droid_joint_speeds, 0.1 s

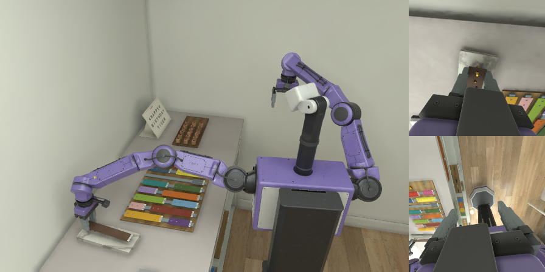R joints 146 -11 47 44 30 -132 89, 489 29 1268, 0 0 -100, 0 -100 0, 94. L joints 146 72 -102 47 74 -84 -14, -10 846 913, 1 4 -100, 97 -23 0, 39. Torso joints 729. Base. Camera -972 280 1998, 84 7 -54, 9 -100 1

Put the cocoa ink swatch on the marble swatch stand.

[0.00, 0.01, 0.00, 0.02, -0.01, 0.01, -0.01, 0.00, -0.01, 0.10, 0.03, -0.18, -0.05, -0.12, 0.14, 0.65, 0.000, 0.000, 0.000, 0.00]
